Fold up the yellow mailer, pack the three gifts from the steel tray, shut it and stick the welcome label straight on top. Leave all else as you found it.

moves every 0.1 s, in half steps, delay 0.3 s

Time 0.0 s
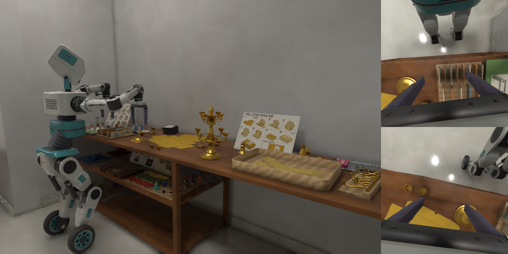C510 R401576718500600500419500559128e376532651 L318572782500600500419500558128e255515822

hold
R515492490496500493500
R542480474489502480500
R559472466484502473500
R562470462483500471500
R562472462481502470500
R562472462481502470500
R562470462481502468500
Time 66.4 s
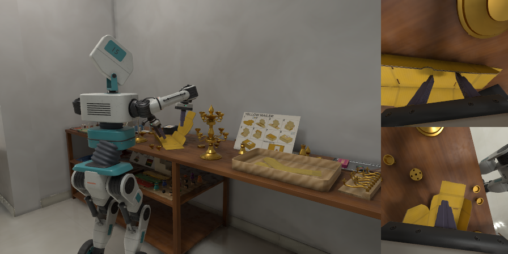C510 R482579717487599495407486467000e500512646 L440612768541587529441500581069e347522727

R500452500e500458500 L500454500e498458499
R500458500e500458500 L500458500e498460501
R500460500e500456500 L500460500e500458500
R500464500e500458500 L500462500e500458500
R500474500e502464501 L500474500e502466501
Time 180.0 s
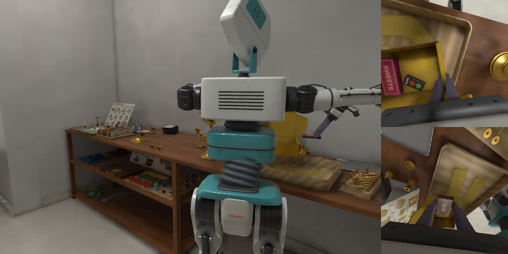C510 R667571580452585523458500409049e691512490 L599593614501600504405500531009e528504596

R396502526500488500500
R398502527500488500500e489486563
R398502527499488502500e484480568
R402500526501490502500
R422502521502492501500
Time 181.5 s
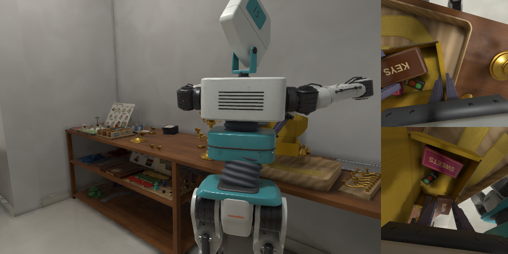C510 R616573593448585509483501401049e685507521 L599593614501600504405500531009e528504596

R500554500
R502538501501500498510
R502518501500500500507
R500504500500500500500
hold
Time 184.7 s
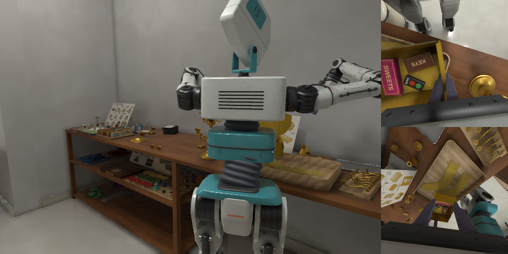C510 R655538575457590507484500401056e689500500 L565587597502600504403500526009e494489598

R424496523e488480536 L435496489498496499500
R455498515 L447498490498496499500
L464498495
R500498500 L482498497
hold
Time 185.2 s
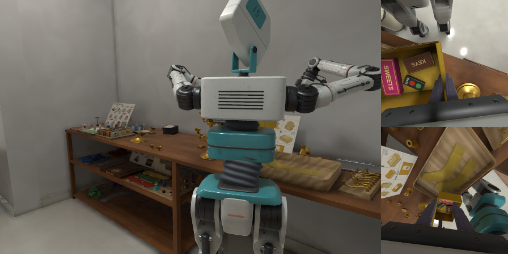C510 R632537583459591506484499401050e686495511 L546587594501600504402501521009e476487595

R500500500
hold
hold
hold
hold
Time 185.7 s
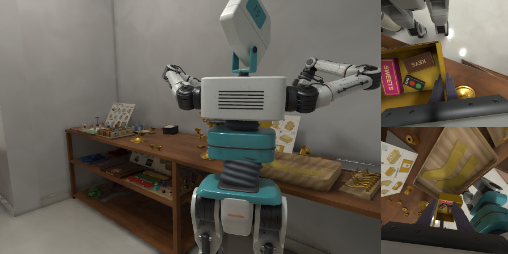C510 R631537583458591506484500401050e686495511 L542587594501600504402500520009e474487594

L501498498
B497500507
B492500521
B487500536
R496498499 B482499548
L498498499 B478499558
B475498566
B474498571
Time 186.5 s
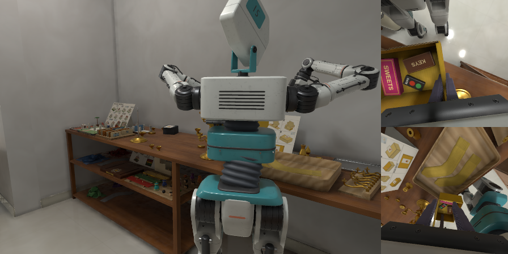C510 R624537585458591503492500400050e683495519 L534587589501600504401500512009e464487581

R498500499 L501498498 B473498572
B474499571
B476499566
B479499558
R502500501 B482499548
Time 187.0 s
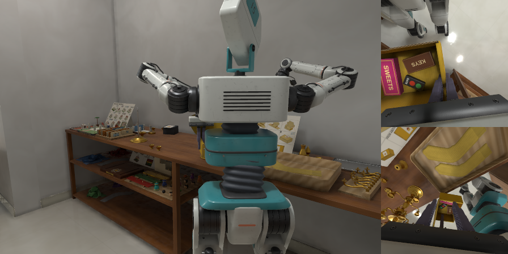C510 R597537587458591492517499402050e671495539 L509587567500600504401500487009e443487541

B487499535
R502500501 B492499521
L503498503 B497500509
R504500501 B500500509
B501500520
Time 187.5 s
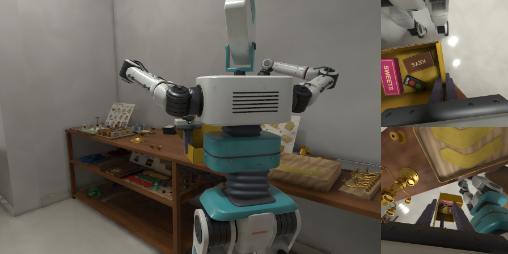C510 R578537584461591485535500406050e661495549 L496587548499600505405501469009e436487514

R498500499 B500500535
B500500547
B500500557
L500498500 B500500564
R498500499 B500500570
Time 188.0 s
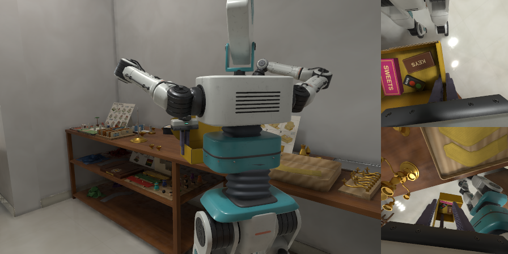C510 R569537585462591482543500410050e653495559 L490587544498600504408500461009e432487503

L501498498 B500500574
L501498498501498498500 B500500575
R500500500 B500500573
B500500569
B500500562
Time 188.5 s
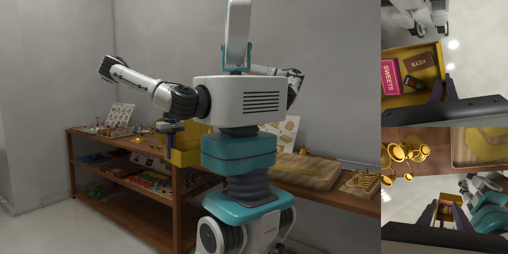C510 R538537586468591472565499424050e625495583 L473587525498600504421500439009e427487470

B500500553
B500500543
R502500501 L501498502 B500500531
B500500518
R504500501
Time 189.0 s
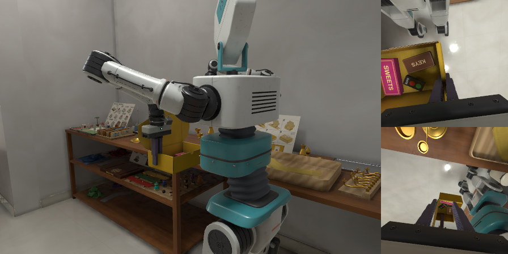C510 R511537580475591466581499441050e599495597 L462587505497600503438500421009e431487443

L503498503501502498500
hold
L502498501502500499500
hold
L500498500
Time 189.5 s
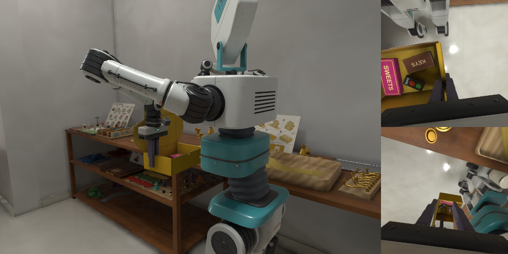C510 R507537578477591465583500445050e595495598 L460587501497600502441500419009e431487440

hold
hold
hold
L500498500 B501500500
B504500500
B509500500
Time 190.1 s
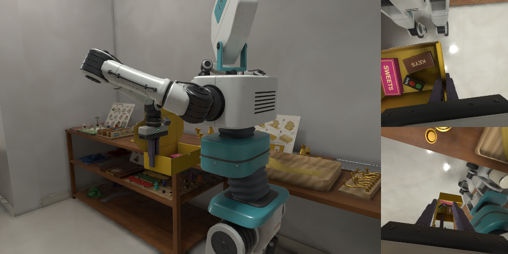C510 R507537578477591465583500445050e595495598 L460587501497600502441500419009e431487440

B515500500
B520500500
B525500500
B530500500
B535500499
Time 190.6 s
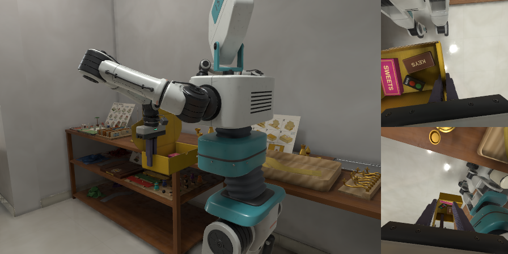C510 R503537581477591465583500444050e592495600 L457587504496600503441500419009e429487442

B540500499
B545500500
B549500500
B552500500
B556500500
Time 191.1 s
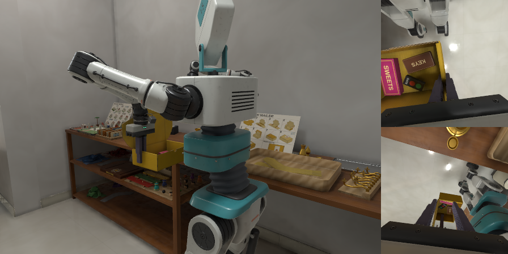C510 R487537594477591465583500444050e575495614 L440586518496600503441500419009e411487456

B559500499
B563500499
B565500500
B568500500
B570500499
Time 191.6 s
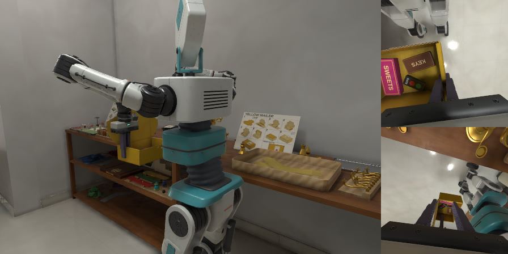C510 R463537615477591465583500444050e552495634 L417587538497600503441500419009e387487477

B572500499
B572500500
B573500500
B574500499
B574500499
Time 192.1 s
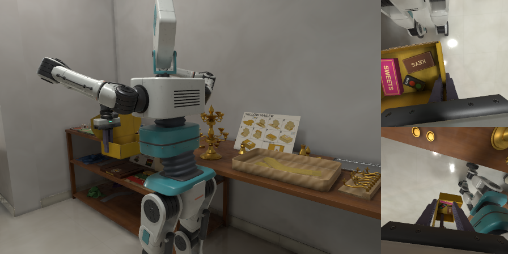C510 R434537639477591465583500444050e522495659 L387587563497600502441500419009e358487502

B574500500
B573500500
B572500499
B571500499
B569500500
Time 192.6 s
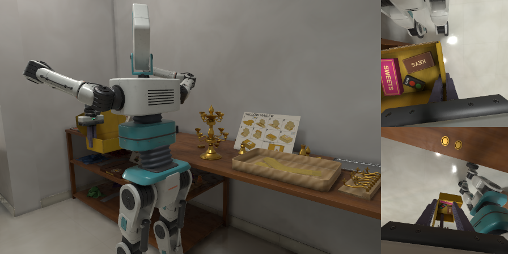C510 R403537666477591465583500444050e492495685 L356587590497600502441500419009e327487528

B566500500
B563500499
B561500499
B558500500
B554500500
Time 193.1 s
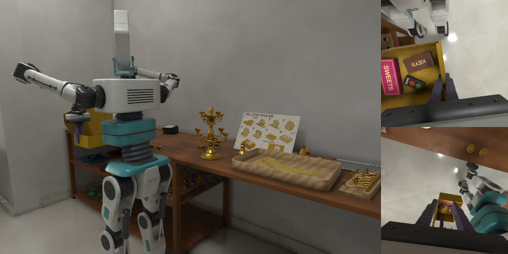C510 R375537690477591465583500444050e464495709 L328587614497600502441500419009e299487552

B550500500
B546500499
B541500499
B536500500
B532500500
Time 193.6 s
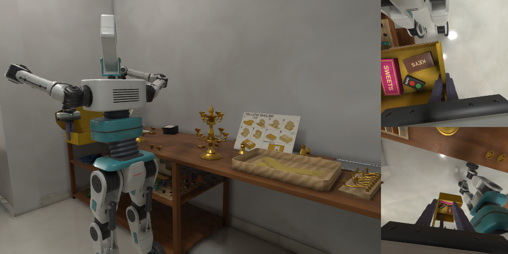C510 R355537707476591465583500444050e445495725 L308587631497600502441500420009e280487568

B527500500
B522500500
B517500500
B512500500
B506500500
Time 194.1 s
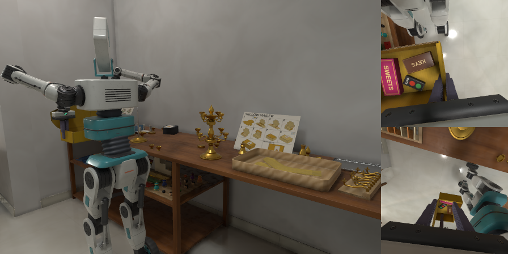C510 R341537719476591465583499444050e431495737 L294587643497600502441500420009e266487580

B501500498
B500500494
B500500487
B500500480
B500500473
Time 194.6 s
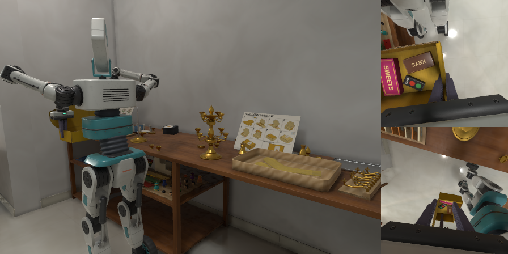C510 R339537721476591465582500443050e428495740 L291587646497600503440500420009e261487585

B500500466
R502500501 B500500460
L501498502 B500500454
R502500501 B501500449
B501500443
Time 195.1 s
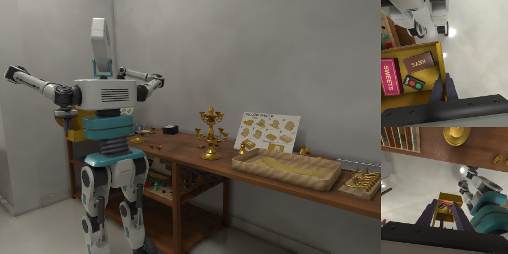C510 R352537726472591468575500434050e442495734 L296587656497600503431500427009e259487598

L502498501 B500500438
B500500434
B500500430
B500500426
R502500501 B500500423
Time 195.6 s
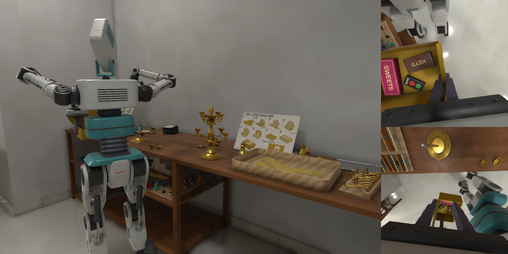C510 R377537730466591475559500419050e467495718 L307587674498600503417500444009e259487626

R502500499 L502498501 B500500421
B500500419
B500500417
B500500416
B500500416
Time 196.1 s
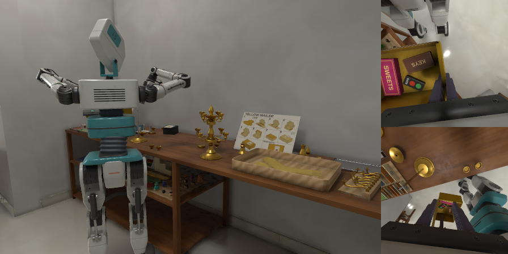C510 R408537727460591485536500407050e489495695 L326587692499600504405500468009e265487654

B500500416
B500500417
B500500419
B500500421
B500500423
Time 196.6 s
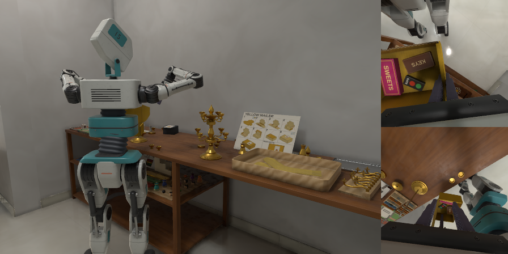C510 R443537713458591498505500400050e510495658 L354587705500600504400500499009e284487689

B500500426
B500500430
B500500434
B500500439
B500500444
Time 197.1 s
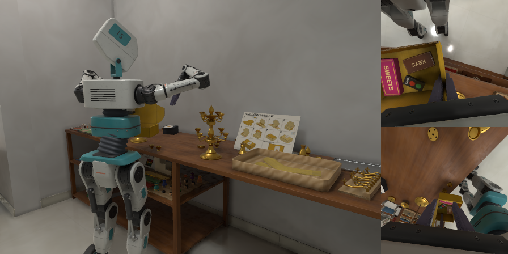C510 R471537689459590511473500404050e517495611 L384587710501600504405500531009e316487718

B500500449
B500500455
R499500502 B500500461
L498498499 B500500467
B500500474
